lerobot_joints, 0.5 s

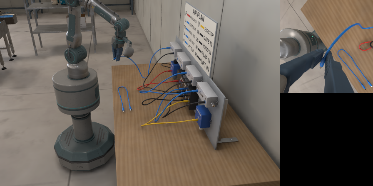R joints 29 3 115 5 76 107, 350 -155 997, -17 18 -97, 66 -71 -25, 10. Torso joints 50. Base. Camera 487 -1783 1663, 1 87 -50, 100 -1 -1
{"j1.pos": 28.9, "j2.pos": 3.3, "j3.pos": 114.7, "j4.pos": 4.6, "j5.pos": 75.8, "j6.pos": 106.7, "grip.pos": 11, "t1.pos": 49.5, "forward.pos": 0.0, "left.pos": 0.0, "turn_left.pos": 0.0}

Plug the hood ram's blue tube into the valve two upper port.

{"j1.pos": 24.7, "j2.pos": 10.7, "j3.pos": 97.0, "j4.pos": -7.2, "j5.pos": 82.3, "j6.pos": 72.7, "grip.pos": 0, "t1.pos": 49.5, "forward.pos": 0.0, "left.pos": 0.0, "turn_left.pos": 0.0}
